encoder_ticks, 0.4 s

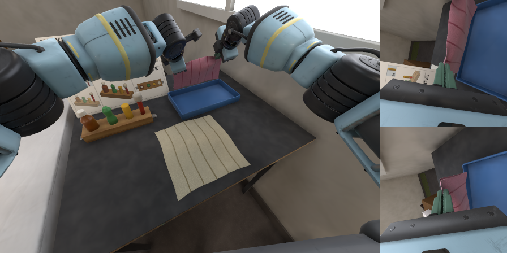R joints 131 15 -82 41 -112 55 -76, 858 -192 175, 74 8 -67, -64 -24 -73, 2. L joints 137 2 -96 56 62 -58 -14, 788 -13 172, 76 -11 -64, -64 -25 -73, 2. Torso joints 250. Base. Camera 239 -8 398, 67 -7 -74, -10 -100 0
3539,2223,1116,2513,775,2669,1180,2,3603,2075,956,2680,2748,1392,1887,2,250,0,0,2048

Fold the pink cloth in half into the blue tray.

3504,2256,1096,2577,750,2663,1229,4,3572,2083,930,2716,2727,1407,1939,2,251,0,0,2048
